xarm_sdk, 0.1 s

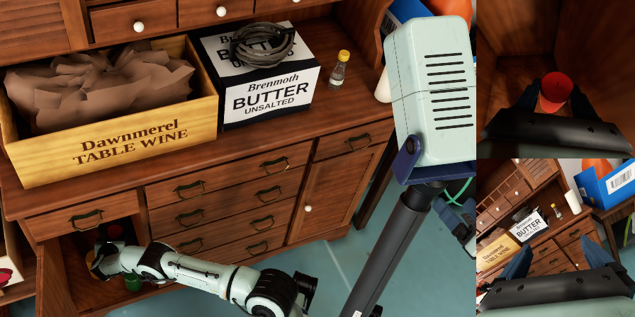R 207 -131 856, 71 69 -14, 61 -70 -37, 94. L 107 771 185, 74 37 -57, 44 -90 -1, 59. Camera -551 139 1763, 58 19 -79, 39 -92 7
right.set_servo_cartesian([206.7, -130.5, 855.5, -110.4, -66.6, -27.1])
right.set_gripper_position(850)
left.set_servo_cartesian([107.1, 770.9, 184.6, -179.4, -55.3, 25.7])
left.set_gripper_position(535)

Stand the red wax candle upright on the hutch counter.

right.set_servo_cartesian([206.6, -130.9, 855.5, -110.4, -66.6, -27.2])
left.set_servo_cartesian([70.6, 734.6, 234.7, -180.1, -55.9, 17.6])
left.set_gripper_position(444)
